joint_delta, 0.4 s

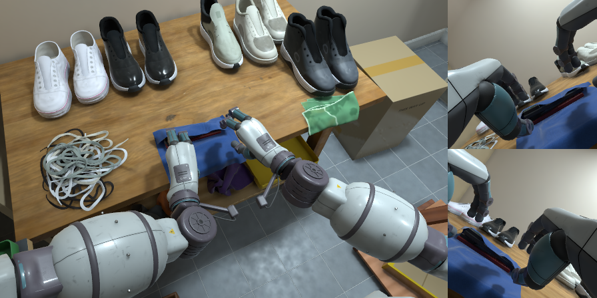R joints 9 18 -32 114 -55 -29 65, 605 -24 826, 73 13 -67, 66 12 74, 42, tips 21 27 153, 30 89 154, 6 90 154. L joints 76 48 -117 115 -50 -76 121, 612 121 826, 74 -13 -67, -66 12 -75, 42, tips 21 -27 153, 30 -89 154, 6 -89 155. Torso joints 519. Base. Camera 169 221 1495, 50 -25 -83, -43 -90 1

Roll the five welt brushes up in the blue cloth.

R446496522523438530535501t500500500 L479513486524464470500501t500500500i500500500m500500500 B500500500
